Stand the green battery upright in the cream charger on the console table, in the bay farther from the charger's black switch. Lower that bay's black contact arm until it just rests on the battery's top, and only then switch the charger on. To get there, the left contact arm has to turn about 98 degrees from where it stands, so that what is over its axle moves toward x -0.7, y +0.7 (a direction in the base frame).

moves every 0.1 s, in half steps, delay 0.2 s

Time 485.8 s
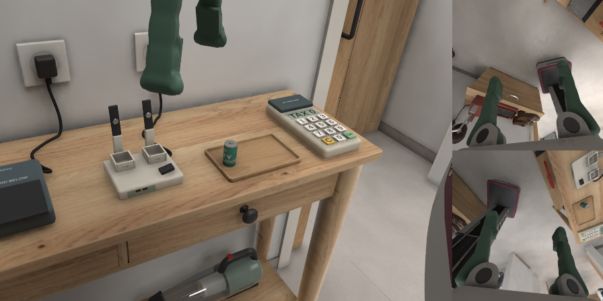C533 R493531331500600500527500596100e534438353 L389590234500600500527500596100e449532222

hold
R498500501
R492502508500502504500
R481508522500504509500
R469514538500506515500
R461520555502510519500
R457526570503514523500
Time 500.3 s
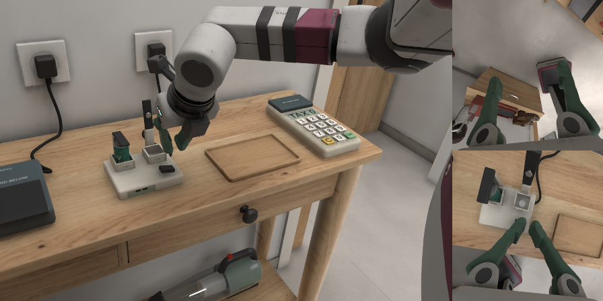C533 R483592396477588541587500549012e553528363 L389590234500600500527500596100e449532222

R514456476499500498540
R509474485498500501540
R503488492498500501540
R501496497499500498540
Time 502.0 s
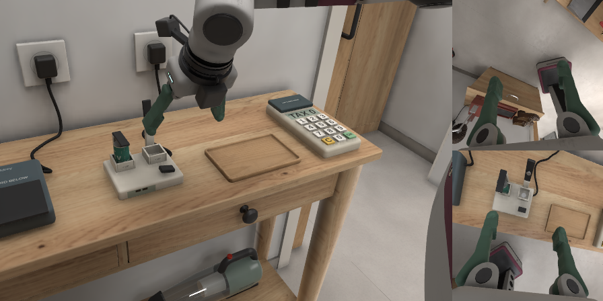C533 R487577389477588541587500549100e558512369 L389590234500600500527500596100e449532222

done
